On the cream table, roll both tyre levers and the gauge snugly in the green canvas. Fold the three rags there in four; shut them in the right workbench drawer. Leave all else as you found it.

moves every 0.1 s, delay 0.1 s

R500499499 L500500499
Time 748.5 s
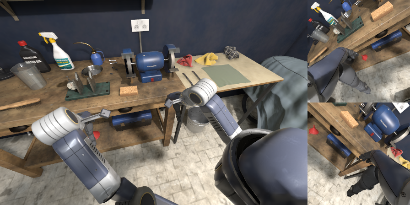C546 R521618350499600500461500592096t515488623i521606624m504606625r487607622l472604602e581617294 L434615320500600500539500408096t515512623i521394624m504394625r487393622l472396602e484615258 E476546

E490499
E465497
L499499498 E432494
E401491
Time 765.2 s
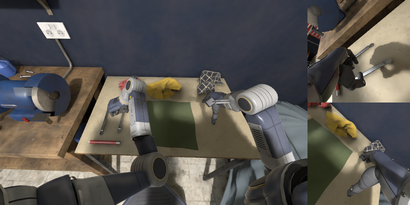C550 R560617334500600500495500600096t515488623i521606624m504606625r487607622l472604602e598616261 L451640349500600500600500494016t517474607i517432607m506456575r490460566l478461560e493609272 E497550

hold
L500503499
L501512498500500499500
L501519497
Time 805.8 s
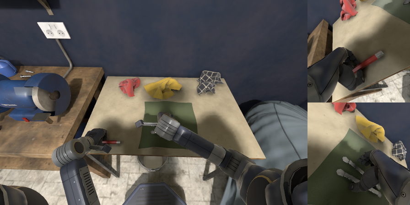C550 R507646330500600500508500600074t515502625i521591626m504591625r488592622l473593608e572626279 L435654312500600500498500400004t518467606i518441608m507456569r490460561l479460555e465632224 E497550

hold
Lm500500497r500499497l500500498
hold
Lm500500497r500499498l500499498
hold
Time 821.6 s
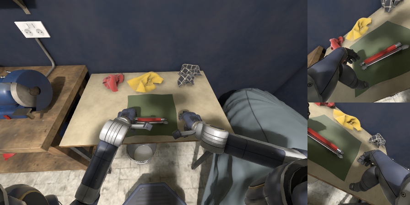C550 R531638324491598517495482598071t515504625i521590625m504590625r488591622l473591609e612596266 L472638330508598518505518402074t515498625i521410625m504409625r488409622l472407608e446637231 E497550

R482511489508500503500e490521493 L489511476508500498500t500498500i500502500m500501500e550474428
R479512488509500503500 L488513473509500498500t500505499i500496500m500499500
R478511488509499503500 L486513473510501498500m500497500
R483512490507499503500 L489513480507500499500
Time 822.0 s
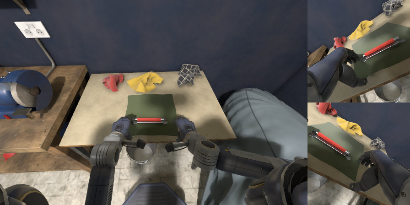C550 R521643320486594531495468595071t515504625i521590625m504590625r488591622l473591609e607605264 L466643319512594532504532405069t515495625i521410626m504410625r488409622l472407608e461623202 E497550

R493515495 L494515491t500502500
R499512499 L498513498
L500506500500500500500
hold
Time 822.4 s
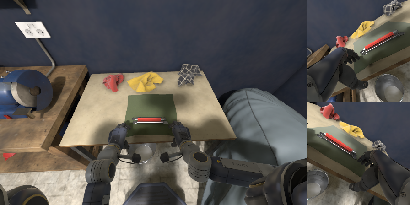C550 R519648319484593533496466594071t515504625i521590625m504590625r488591622l473591609e606607263 L465648317512593535505534406072t515497624i521410626m504410625r488409622l472407608e461620197 E497550

hold
R499500499 L499500499
R499504498 L499504499
R499508496 L499508498
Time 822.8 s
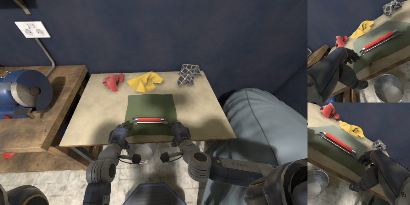C550 R519648319484593533496466594071t515504625i521590625m504590625r488591622l473591609e606607263 L465648317512593535505534406072t515497624i521410626m504410625r488409622l472407608e461620198 E497550

R500509496 L500510498
R500508496 L500509498
R500506497 L500506498
R500504499 L499503499
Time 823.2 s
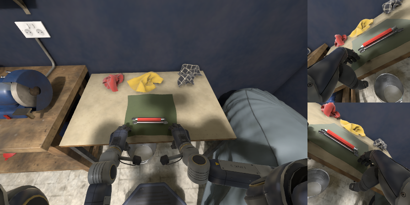C550 R519652317484593533496466594071t515504625i521590625m504590625r488591622l473591609e606607262 L465652316512593535505534406072t515497624i521410626m504410625r488409622l472407608e460619197 E497550

L499503500
R499502499 L499503500
hold
hold
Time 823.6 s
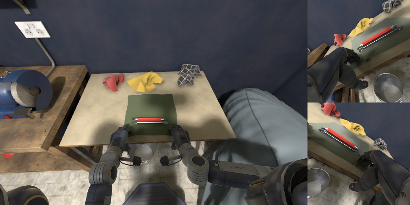C550 R519653317484593533496466594072t515504625i521590625m504591625r488591622l473591609e606607262 L465653316512593535505534406072t515497624i521410626m504410625r488409622l472407608e460619197 E497550

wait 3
R500502500 L500500499
R500503500m500499500 L500501499
R500503499
R500503499 L500502499
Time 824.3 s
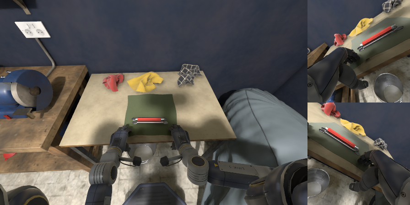C550 R519653318484593534495465594072t515504625i521590625m504591625r488591622l473591609e606607262 L465653316512593535505534406072t515497624i521410626m504409625r488409622l472407608e460619197 E497550

R500503497497499500500 L500501497498500500500
R500502495496499499500 L500500494496500500500
R500501494495500499500m500496501 L500499493496500499500
R500500493494500500500m500494501 L500499493496500499500
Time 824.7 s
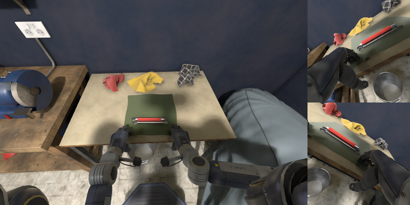C550 R520653316485594531494468594074t515504625i521590625m504595625r488591622l473591609e606607262 L465653315512594532505532405074t515497624i521410626m504407625r488409622l472407608e461619196 E497550

R500500492494500500500m500492501 L500499493495500500500m500504501
R500500492495500500500m500491501 L500499493495500500500
R500501493495500500500m500490500 L500499493495500499500m500506500
R500501493494500499500m499489500 L500499492495500499500m500508500
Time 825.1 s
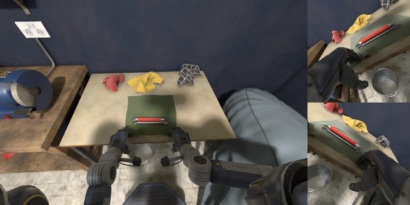C550 R520652313484596525494474596074t515504625i521590625m505595626r488591622l473591609e607606262 L465652311513596525505525403074t515497624i521410626m504405626r488409622l472407608e462618196 E497550

R500501492494500499500 L499500492495500500500
R500501492494501500500m499488500 L499500493496500500500m500508500
R501502492494501500500 L500500493495500500500m499509500
R501502492494500499500m500489500 L500500492495500499500e497502501
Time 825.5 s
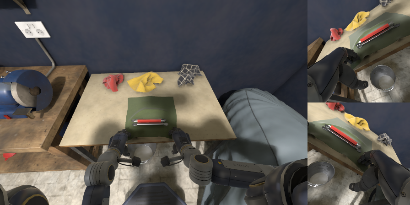C550 R520651310485597519495480598073t515504625i521590625m504593625r488591622l473591609e607606263 L465652309513597520505519402073t515497624i521410626m505408625r488409622l472407608e463618196 E497550

R501502493494500499500m500488500 L500500492495500499500
R501502493494500500500 L500500492495500500500m499508500
R501502492494500500500 L500501493495500500500m500508499
R500502491494501499500 L500501493495500499500
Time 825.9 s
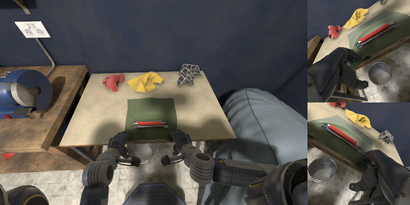C550 R520651308485598514494485599071t515504625i521590625m505590625r488591622l473591609e607605263 L466651306513598515505514401072t515497624i521410626m504410625r488409622l472407608e462618196 E497550

R500502492494501499500 L500501492494500499500
R500502493494500500500m499492500 L500500493495500500500
R500503494495500500500 L500501495496500500500
Lm499504501
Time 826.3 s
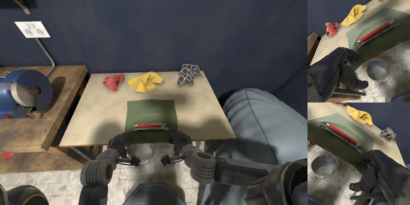C550 R520650306486599508494491599070t515504625i521590625m504588625r488591622l473591609e607606263 L466650303514599509505508400071t515497624i521410626m504412624r488409622l472407608e462619197 E497550

Rm499494500 Lm499503501
Rm499495500
Lm499502501
Rm499496500
R501504499 L499503499m499501501
R501504501 L499503501 B498500500
